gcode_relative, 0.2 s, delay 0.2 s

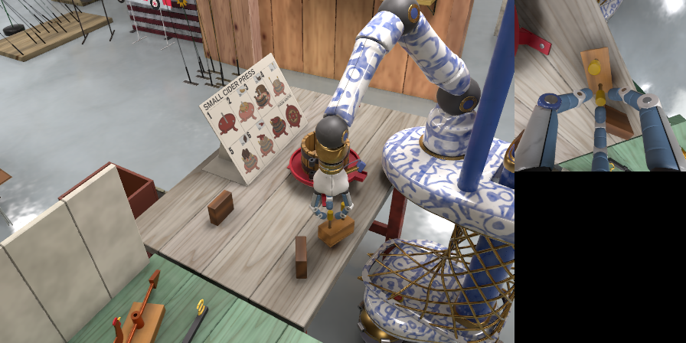R 181 448 105, -1 -1 -100, -61 79 0, 26, tips 0 -22 145, 19 11 145, -17 10 145. Base. Camera -268 1154 914, 55 -55 -62, -75 -66 -8

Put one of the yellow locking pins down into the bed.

G91 G1 X0.0 Y0.0 Z0.0 A0.0 B0.0 C0.0 S31.8
M100 (thumb) 0.0 -8.4 3.0
M100 (index) 8.8 5.3 4.7
M100 (middle) -10.6 5.9 4.7
